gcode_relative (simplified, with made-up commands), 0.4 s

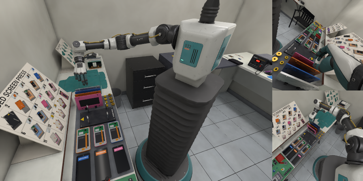R 369 -544 207, 10 18 -98, 47 86 21, 14, tips 15 32 125, 24 61 125, 6 61 125, -10 40 66, -21 39 59. Base. Camera 660 215 702, -58 -55 -60, -70 71 3

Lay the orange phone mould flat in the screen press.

G91 G1 X-2.6 Y6.6 Z-42.5 A0.1 B0.0 C0.9 S13.6
